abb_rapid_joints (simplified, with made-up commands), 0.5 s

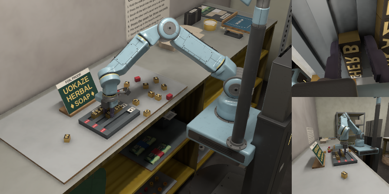R joints -24 51 43 86 -57 68 -32, 442 438 51, 0 0 -100, 100 0 0, 32. Torso joints 439. Camera -496 1366 1064, 51 -64 -57, -78 -62 0
MoveAbsJ [-23.9,50.5,43.1,86.4,-57.1,68.4,-31.7], v10, fine, tool0;
g_MoveTo 32.4;
Set_torso [438.9];

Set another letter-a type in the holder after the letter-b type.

MoveAbsJ [-23.5,49.1,43.5,86.4,-56.5,69.8,-32.8], v20, fine, tool0;
g_MoveTo 32.5;
